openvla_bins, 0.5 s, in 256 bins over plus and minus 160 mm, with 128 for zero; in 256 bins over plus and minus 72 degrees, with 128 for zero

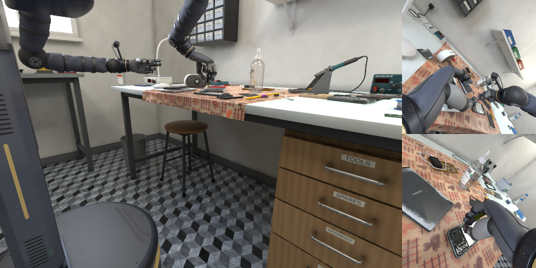R 29 -247 942, 16 94 31, 99 -14 -7, 4, tips 15 38 124, 24 57 126, 6 57 124, -10 43 56, -22 42 51. L -228 -357 1013, 85 15 -50, -53 25 -81, 35, tips 15 -22 124, 24 -72 125, 6 -72 125, -10 -40 66, -22 -39 59. Base. Camera 856, 0 -96 -29

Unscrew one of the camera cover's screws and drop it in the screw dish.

129 128 128 127 104 121 0 128 128 128 128 128 128 128 128 128 128 128 128 128 128 128 128 128 128 128 128 128 92 128 128 128 128 128 128 128 128 128 128 128 128 128 128 128 128 128 128
